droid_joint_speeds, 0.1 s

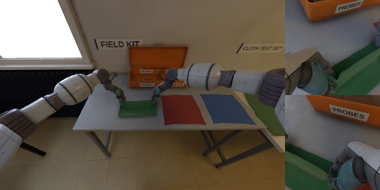R joints 105 38 -105 82 112 -59 39, 703 -85 861, -68 37 -63, 72 21 -66, 0, tips 21 52 152, 29 67 154, 6 64 154. L joints 78 41 -62 83 89 -81 38, 690 148 861, -69 -37 -62, -72 22 66, 0, tips 22 -53 152, 29 -70 155, 6 -66 153. Torso joints 483. Base. Head 0 45. Camera 195 0 1449, 71 0 -71, 0 -100 0

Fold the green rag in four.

[-0.01, -0.02, 0.01, -0.02, 0.00, 0.00, 0.01, 1.00, 0.000, 0.000, 0.000, 0.000, 0.000, 0.000, 0.000, 0.000, 0.000, -0.01, 0.02, 0.01, 0.02, 0.00, 0.00, -0.01, 1.00, 0.000, 0.000, 0.000, 0.000, 0.000, 0.000, 0.000, 0.000, 0.000, 0.000, 0.000, 0.000, 0.00, 0.00, 0.00]
